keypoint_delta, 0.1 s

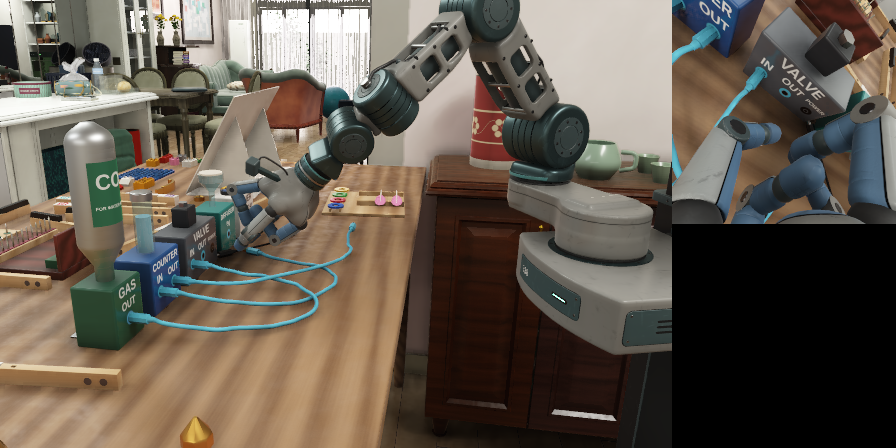R -153 321 959, -67 72 18, 26 0 97, 19, tips 0 -18 158, 21 0 125, 0 20 158, 23 0 99. Base. Camera 380, 0 29 96, 100 0 0

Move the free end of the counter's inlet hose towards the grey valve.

R514498506499500504505499512t500500500i500500500m500500500r500500499 B500500500
